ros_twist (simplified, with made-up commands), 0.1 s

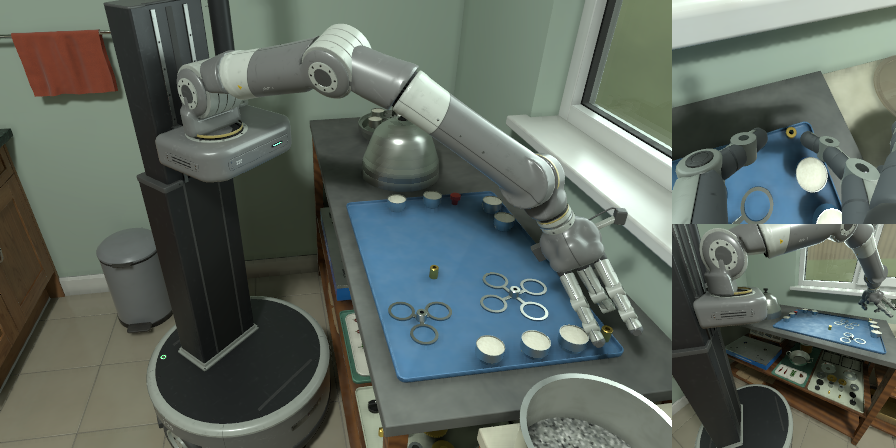R 930 161 890, 55 27 -79, 43 -90 0, 41, tips 0 -33 175, 30 125 157, 0 31 178, -30 125 157. Base. Camera 980 -709 1508, -52 66 -54, 79 61 -2

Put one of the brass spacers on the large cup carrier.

twist: {linear: {x: 0.051, y: -0.006, z: -0.062}, angular: {x: 0.00, y: 0.00, z: 0.00}}
gripper: {position: 0.041}
thumb: {thumb_x: 0.000, thumb_y: 0.000, thumb_z: 0.000}
index: {index_x: 0.000, index_y: 0.000, index_z: 0.000}
middle: {middle_x: 0.000, middle_y: 0.000, middle_z: 0.000}
ring: {ring_x: 0.000, ring_y: 0.000, ring_z: 0.000}
cmd_vel: {linear: {x: 0.000, y: 0.000}, angular: {z: 0.00}}
